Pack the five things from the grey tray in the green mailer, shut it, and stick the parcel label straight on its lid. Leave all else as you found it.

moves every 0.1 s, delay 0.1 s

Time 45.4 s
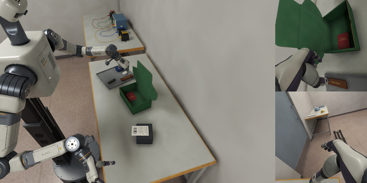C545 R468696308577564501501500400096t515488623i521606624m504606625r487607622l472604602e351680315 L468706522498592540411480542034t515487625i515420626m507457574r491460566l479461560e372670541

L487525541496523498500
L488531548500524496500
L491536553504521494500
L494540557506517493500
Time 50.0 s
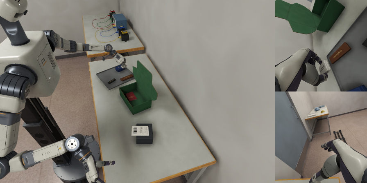C545 R468696308577564501501500400096t515488623i521606624m504606625r487607622l472604602e351680315 L463723568537586537434496575018t515476624i516431625m507455563r490457556l478458551e356662549

L512459436502499505500
L514467433501495504500
L515475431499490504500
L516481432498485503500e530533477
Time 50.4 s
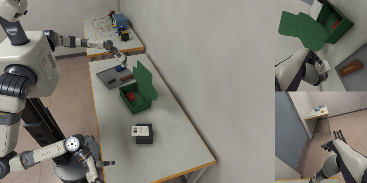C545 R468696308577564501501500400096t515488623i521606624m504606625r487607622l472604602e351680315 L467707546531586540434489574018t515476624i516431625m507455563r490457556l478458551e358656552

L517490437497480503500
L517498442496475502500
L515506448497472502500
L513513451499470501500
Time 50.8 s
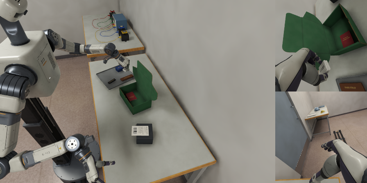C545 R468696308577564501501500400096t515488623i521606624m504606625r487607622l472604602e351680315 L473702522517588543419488557018t515476624i516431625m507455563r490457556l478458551e370669542

L511520456502470501500
L510525461504470501500
L509529464505469500500
L508531466507469499500
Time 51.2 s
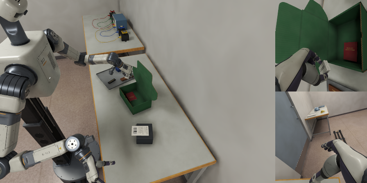C545 R468696308577564501501500400096t515488623i521606624m504606625r487607622l472604602e351680315 L477709505498588547403487522018t515476624i516431625m507455563r490457556l478458551e383682523

L508532469507470497500
L508529473507471495500
L507526478505472493500
L507521482503474491500
